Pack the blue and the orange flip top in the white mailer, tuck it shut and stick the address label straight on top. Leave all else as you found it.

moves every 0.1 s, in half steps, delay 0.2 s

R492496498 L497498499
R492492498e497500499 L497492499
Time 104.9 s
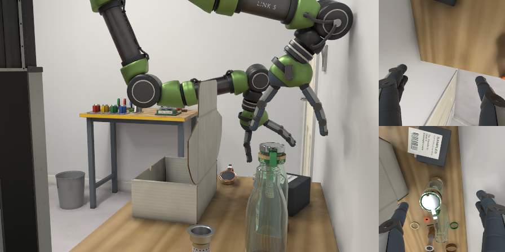C509 R554529449500600500594500467126t500425646i512574647m488574647e488446438 L564562538548588500417545534126t500575645i512426647m488426647e465515535

R492478498e499488498 L497480499e504480499
R492460498e500466500 L497460499e504464499
R492444498e502440499 L497444499e504452499
R492438498e504430499 L497438499e504448499
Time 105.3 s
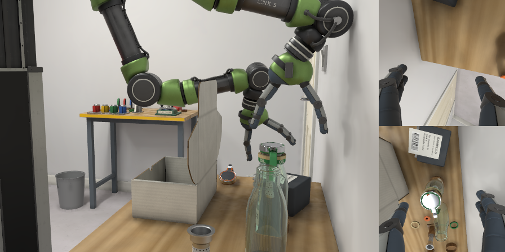C509 R554526449500600500594500467126t500425646i512574647m488574647e488443438 L564559538548588500417545534126t500575645i512426647m488426647e465513535

R492442498e502440499 L497444499e504448499
R492446498e500452500 L497448499e504450499
R492450498e499462498 L499452498e504450499
R493460500e494484499 L499460498e503450501
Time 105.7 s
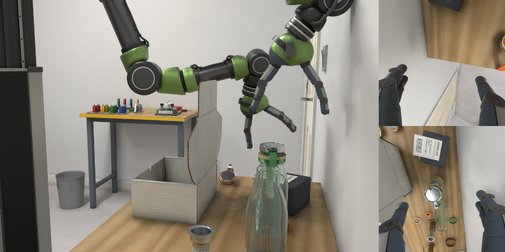C509 R554516449500600500594500467126t500425646i512574647m488574647e488430438 L564549538548588500417545534126t500575645i512426647m488426647e465503535

R492478498e492506498 Le502464499
L496490498
hold
hold
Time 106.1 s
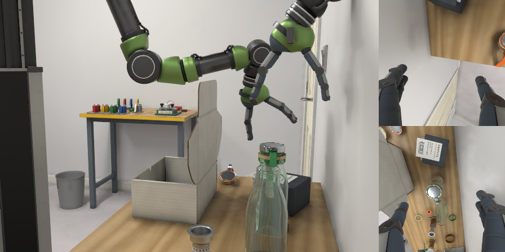C509 R554511449500600500594500467126t500425646i512574647m488574647e488428438 L564544538548588500417545534126t500575645i512426647m488426647e465497535

hold
B499501500
B493507504
B483517509
B472527515
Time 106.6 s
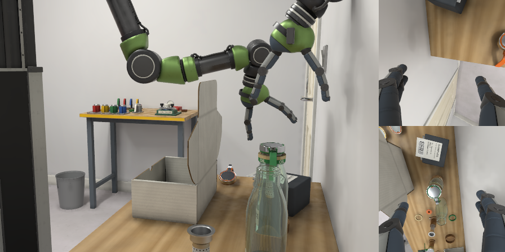C509 R554511450500600500594500467126t500425646i512574647m488574647e487428440 L564544538548588501417545534126t500575645i512426647m488426647e464497537

R486488515 B465534518
B463536520
B467532518
B476524513
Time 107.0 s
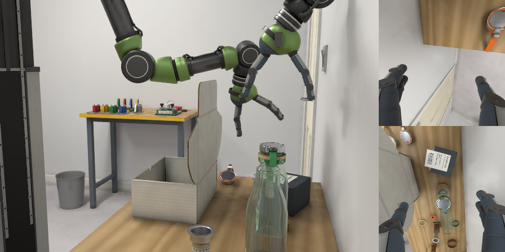C509 R548511473500600500596500471126t500425646i512574647m488574647e481428462 L553544561548588503416545530126t500575645i512426647m488426647e453497557

B488512507
hold
hold
hold
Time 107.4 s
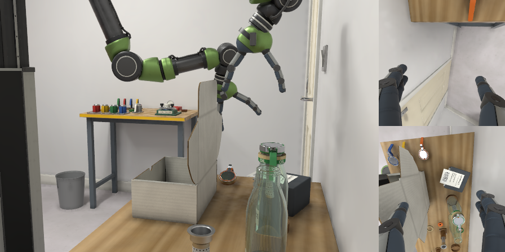C509 R541510491500600499597499475126t500425646i512574647m488574647e477429472 L544544580548588504415545526126t500575645i512426647m488426647e448497567

hold
hold
hold
hold
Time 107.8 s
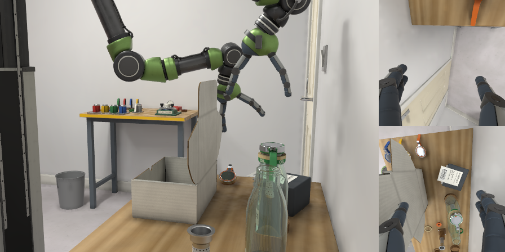C509 R544511487500600500597500474126t500425646i512574647m488574647e478428472 L546544576547588505415545527126t500575645i512426647m488426647e448497567

hold
hold
hold
L497498499
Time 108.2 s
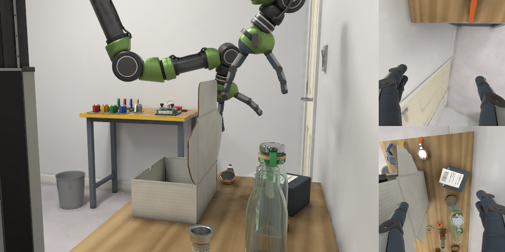C509 R542511490500600500597500474126t500425646i512574647m488574647e477429472 L545544578548588504415545527126t500575645i512426647m488426647e448497567

R491496501t500501500i500499500m500499500 Lt500499500i500501500m500501500
R499498498501502494500t500509500i500491500m500491500 L496500498499494498500t500491500i500509500m500509500
R514506493502508489500t500512500i500488500m500488500 L499506488497484499500t500488500i500512500m500512500
R544512479505514475500t500511500i500489500m500489500 L502516474496470501500t500489500i500511500m500511500
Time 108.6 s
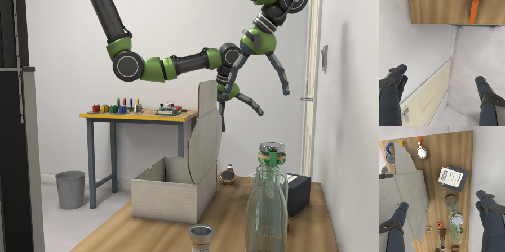C509 R543511489500600500597500474126t500426646i512573647m488573647e477429472 L545544578548588504415545527126t500574646i512427647m488427647e448497567

R572522467508520463500t500501500i500501500m500501500 L504524463494456499500t500489500i500511500m500511500
R580518457509520457500t500507501i500495501m500495501e482570466 L503526459493450497500t500489500i500511500m500511500
R562512455509516460500t500503499i500497499m500497499 L501524463492454496500t500489500i500511500m500511500
R543504456508510466500t500503499i500497499m500497499 L500520468492458496500t500489500i500511500m500511500
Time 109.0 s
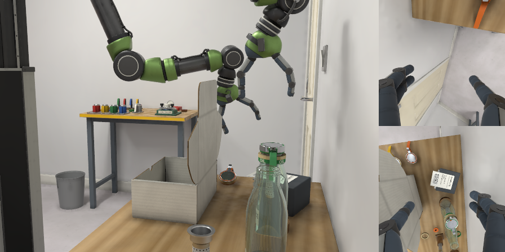C509 R553514486517599503593485465110t500436646i512563647m488563647e476436468 L546548574546588512411546507100t500559646i512442647m488442647e449496565

R531500457506508467500t500499499i500502499m500502499 L500518471492458496500t500494500i500503500m500503500
R524496443506504462500t500510501i500493501m500493501 L500520464489452495500t500495500i500504500m500504500
R516494424504500456500t500501500i500498500m500498500 L498526455487442495500t500499500i500501500m500501500
R500488401500492451500 L495522447482432495500t500496500i500504500m500504500
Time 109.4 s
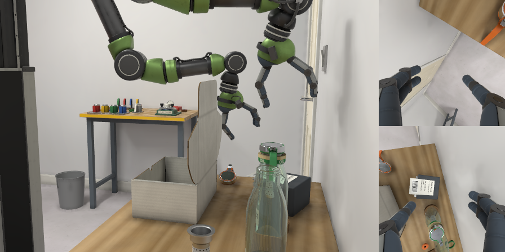C509 R563515478538592505585468458103t500440645i512560647m488560647e469454462 L547552568544587521414548480079t500548646i512452647m488452647e451496564

R480484385494484446500 L490514439479426497500t500499500i500501500m500501500
R456484380485476447500 L481502438476424500500t500489499i500508500m500508500
R437486383477468453500 L473492436471424503500t500498500i500503500m500503500
R422490393470462460500 L470486438470424506500t500493499i500506499m500506499
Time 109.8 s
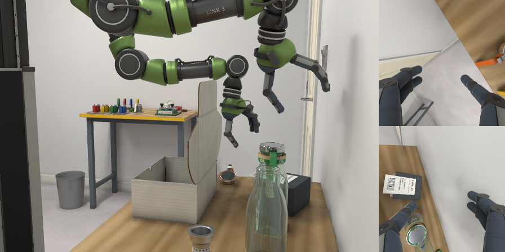C509 R563513460564577508573443463099t500442646i512557647m488557647e452476453 L546556558536589528433545442074t500545646i512455647m488455647e451495562

R408498405465458466500 L468482439468424510500t500503500i500499500m500499500
R400506418459456475500 L465480439470424513500t500503500
R394514427456456482500 L464476440471422515500i500498500m500498500
R389518438453456488500 L466482443477422516500
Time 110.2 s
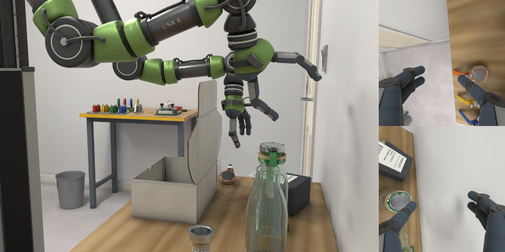C509 R550512441578561513562422493099t500441645i512558647m488558647e433490449 L541554547519595524468529410065t500541645i512459647m488459647e450496561

R385524445452454494500 L473494446481422518500
R382526455450454501500 L481510455485422520500
R381528460450456505500 L490526464489424522500
R380530466449458511500 L499538474491428523500
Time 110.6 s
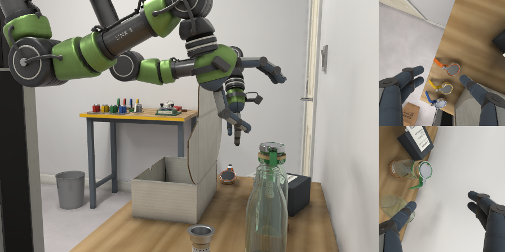C509 R529515429578560519552421533099t500441645i512558647m488558647e415498450 L535552536499599515514515402069t500543646i512458647m488458647e448497560

R379528469449460513500 L505546479495436521500
R379526472448460516500 L508544487498446518500
R377522473448460519500 L507538493499460513500
R375516474447460522500 L502524496500474507500
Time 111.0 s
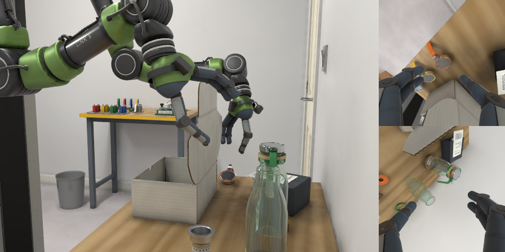C509 R507521422569570517543441568099t500441645i512558647m488558647e398502454 L535559531480598505552515416069t500543646i512458647m488458647e452495559

R375508474444462524500 L499512498
R379498476444462524500
R383490478443464527500 L498500501500500500500
R402484480450470522500 L498498501
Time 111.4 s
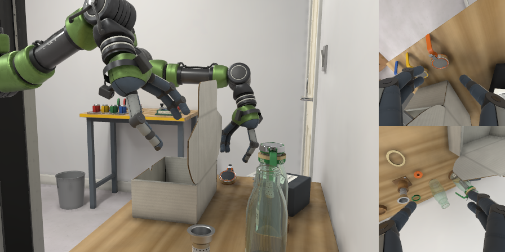C509 R485524417555583507528474592099t500441645i512558647m488558647e381503461 L535563530475597502564518425069t500543646i512458647m488458647e454494558

R428482486461478517500
R457486491475486510500
R479492495
hold
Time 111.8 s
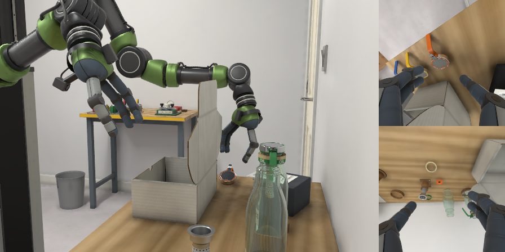C509 R468521413544589490512505599099t500441645i512558647m488558647e369501466 L535563530475597502564518425069t500543646i512458647m488458647e454494558

hold
hold
hold
hold
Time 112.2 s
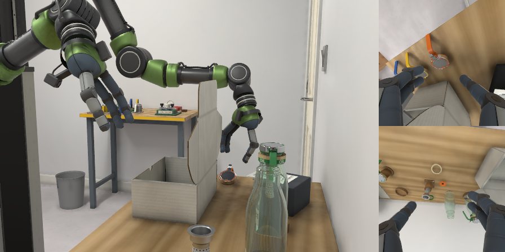C509 R467521412544589488510508599099t500441645i512558647m488558647e368501466 L536563530475597502564518425069t500543646i512458647m488458647e454494558

hold
R497498502 L497498502
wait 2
R497500502
L497498499
hold
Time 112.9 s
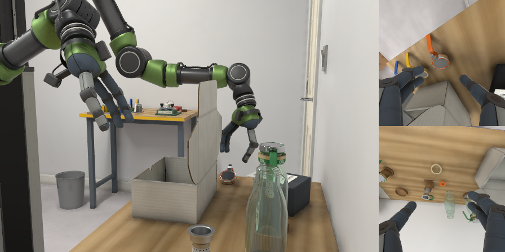C509 R466521413544589489510508599099t500441645i512558647m488558647e368501466 L535563530475597502564518425069t500543646i512458647m488458647e454494558

hold
L497506502
L496518505500498500500
L491536508500496500500
L488550511500496500500
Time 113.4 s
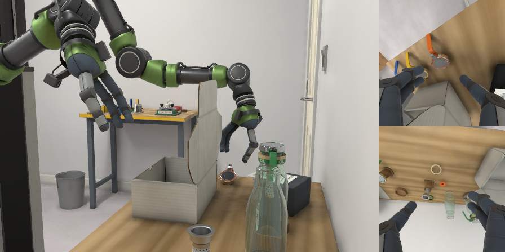C509 R466521413544589489510508599099t500441645i512558647m488558647e367501466 L535564530475597502564518425069t500543646i512458647m488458647e454494558

L485556510
L486554507500498500500
L488548503
L488542501
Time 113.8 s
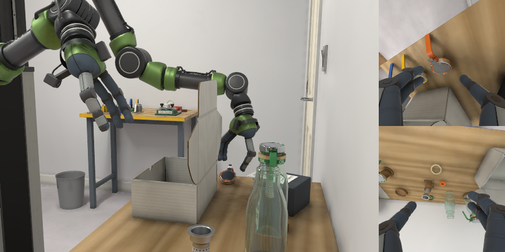C509 R466521413544589489510508599099t500441645i512558647m488558647e367501466 L533573532474597501565518426069t500543646i512458647m488458647e454494559

L490532500
L491522501t500496500i500504500m500504500
Lt500495500i500505500m500505500
Lt500495500i500505500m500505500
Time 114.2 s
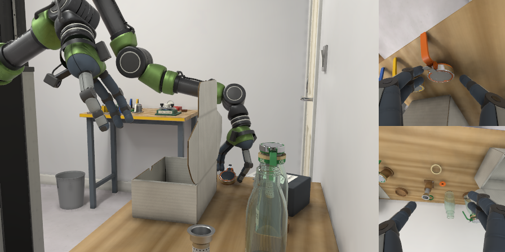C509 R466521413544589489510508599099t500441645i512558647m488558647e367501466 L531580532474597501566519427068t500543646i512458647m488458647e454494559

Lt500495500i500505500m500505500
Lt500495500i500505500m500505500
Lt500495500i500505500m500505500
Lt500495500i500505500m500505500
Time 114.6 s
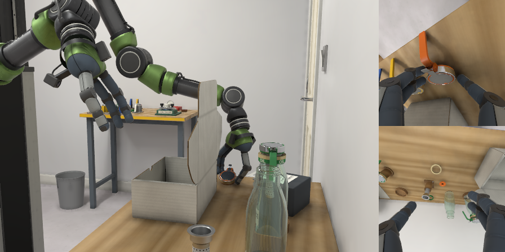C509 R466521413544589489510508599099t500441645i512558647m488558647e367501466 L531581532474597501566518427057t500537646i512464647m488464647e454494559

Lt500498500i500505500m500505500
Lt500496499i500503499m500503499
Lt500488497i500508498m500508498
Lt500480495i500513497m500513497
Lt500480494i500515497m500515497
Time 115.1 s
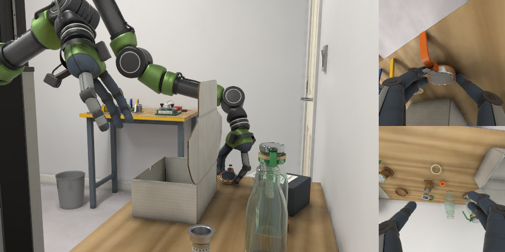C509 R466521413544589489510508599099t500441645i512558647m488558647e367501466 L531581532474597501566518427050t500534646i512467646m488467646e454494559

Lt500480495i500516497m500516497
L500490500
L503478501
L506458508499502498500
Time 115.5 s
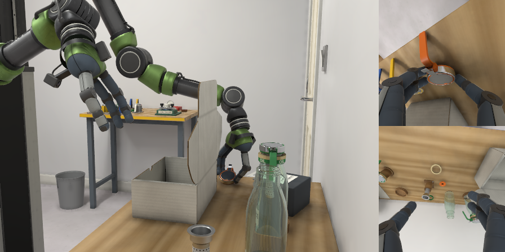C509 R466521413544589489510508599099t500441645i512558647m488558647e367501466 L531581532474597501566518427048t500532645i512467646m488467646e454494559

L505440521499506498500
L492434552499514498500
L472438580499522498500
L447444585499524498500
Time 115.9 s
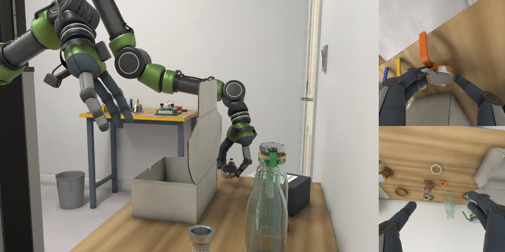C509 R466521413544589489510508599099t500441645i512558647m488558647e367501466 L532573534475597501564517425048t500532645i512467646m488467646e451495561

L422446570499518498500
R497498499 L401450539
L386454510501500502500
L381458489501498502500
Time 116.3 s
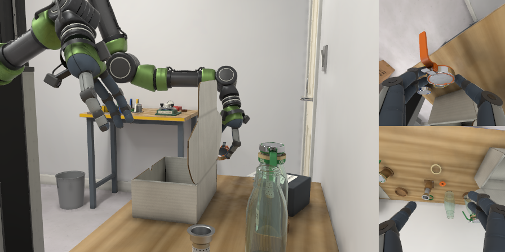C509 R466521413544589489510508599099t500441645i512558647m488558647e367501466 L522563548477597503554516418048t500532645i512467646m488467646e437500565

L383462474501504502500
L396470447500522500500
L414476421499544498500
L437484398499566496500
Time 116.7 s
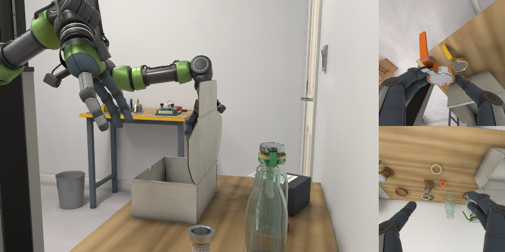C509 R466521413544589489510508599099t500441645i512558647m488558647e368501466 L501555546478597504553516417048t500532645i512467646m488467646e417503566

L456492382499580496500
L467496374499588498500
L472496371501590502500
L473496376502588503500
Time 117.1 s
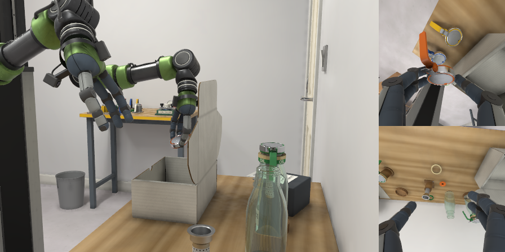C509 R466521413544589488510508599099t500441645i512558647m488558647e368501466 L491553527484598513515515402048t500532645i512467646m488467646e417503565

L475496382505584504500
L479498405503566505500
L484498434503546505500
L492498467501524504500
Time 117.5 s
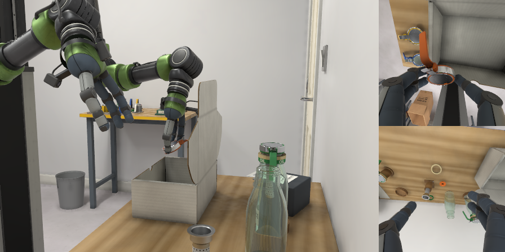C509 R466521413544589488510508599099t500441645i512558647m488558647e368501466 L486552506492597523462518409048t500532645i512467646m488467646e427502557

L497498488
hold
hold
hold
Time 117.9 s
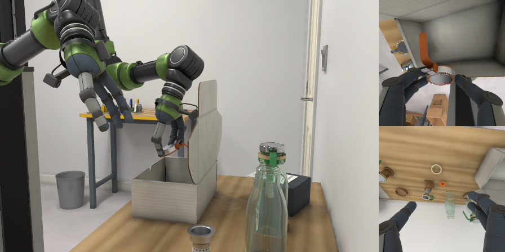C509 R466521413544589489510508599099t500441645i512558647m488558647e368501466 L485552499493597525449518416048t500532645i512467646m488467646e430501554

hold
hold
L500498500
hold
hold
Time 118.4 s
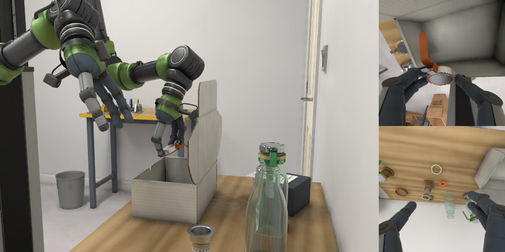C509 R466521413544589489510508599099t500441645i512558647m488558647e368501466 L485552499493597525449518416048t500532645i512467646m488467646e430501554

hold
L499512503
L499528503
L499556503
L498580501
L498596501
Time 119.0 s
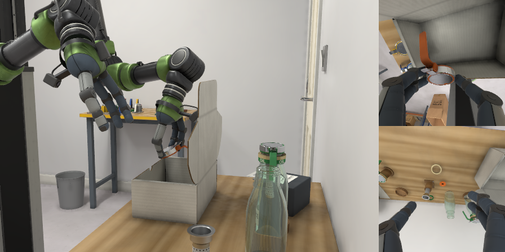C509 R466521413544589489510508599099t500441645i512558647m488558647e368501466 L485556499493597525449518416048t500532645i512467646m488467646e430501554

L500598500
L498582501499500498500
L498562501
L497540502
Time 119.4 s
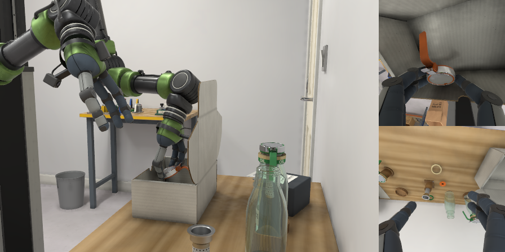C509 R466521413544589489510508599099t500441645i512558647m488558647e368501466 L485573499493597525449518416048t500532645i512467646m488467646e432500552

L498526501
hold
Lt500486497i500513497m500513497
Lt500495499i500504499m500504499
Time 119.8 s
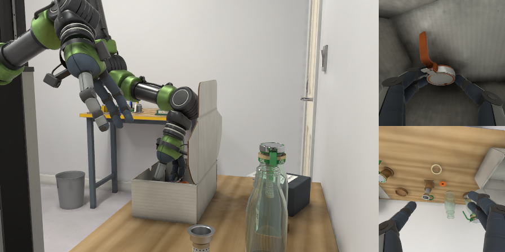C509 R466521413544589489510508599099t500441645i512558647m488558647e368501466 L485580499493597525449518416048t500532645i512467646m488467646e433500552

Lt500501500i500499500m500499500
Lt500502500i500498500m500498500
Lt500503500i500497500m500497500
Lt500504500i500496500m500496500
Lt500506500i500495500m500495500
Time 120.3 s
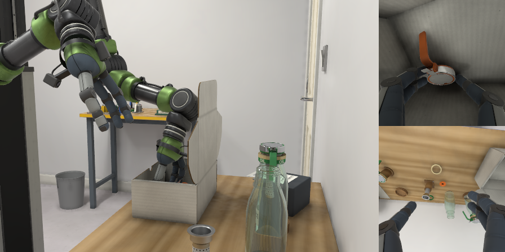C509 R466521413544589489510508599099t500441645i512558647m488558647e368501466 L485581499494597525449518416053t500535645i512465646m488465646e432500552

Li500497500m500497500
hold
hold
L498498501
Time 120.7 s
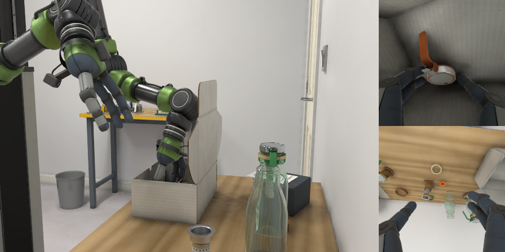C509 R466521413544589489510508599099t500441645i512558647m488558647e368501466 L485580499494597525449518416062t500540645i512461646m488461646e432500552

L498488501
L498476501
L498452501
L498430501
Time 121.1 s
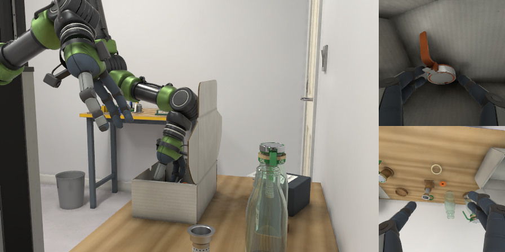C509 R466521413544589489510508599099t500441645i512558647m488558647e368501466 L485579499494597525449518416062t500540645i512461646m488461646e432500552

L498404501
L498388504498506497500
L502384511487524485500
L505392521477546470500
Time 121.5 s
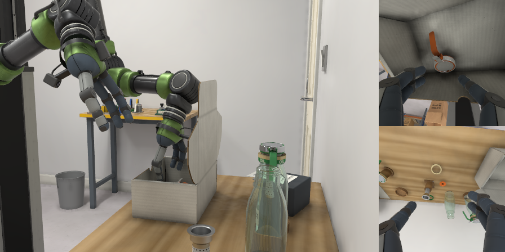C509 R466521413544589489510508599099t500441645i512558647m488558647e368501466 L486563499495597524448518416062t500540645i512461646m488461646e430501554

L507406532472566452500
L510418536471578437500
L512428538477582428500
L512432538485582421500
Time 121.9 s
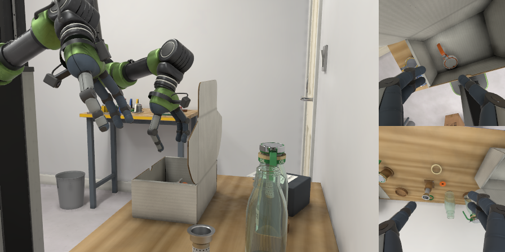C509 R466521413544589489510508599099t500441645i512558647m488558647e368501466 L488545503526596504427523436062t500541645i512461646m488461646e418503563

L510438539498580419500
L507448546511578417500
L499470559531576425500
L489492573551576436500
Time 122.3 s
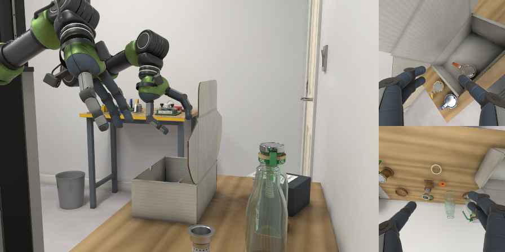C509 R466521413544589489510508599099t500441645i512558647m488558647e368501466 L491533510564573477424560475063t500541645i512461646m488461646e400501576

L479520582569574455500
L472542590581570469500
L467558593586568484500
L463566595588568493500
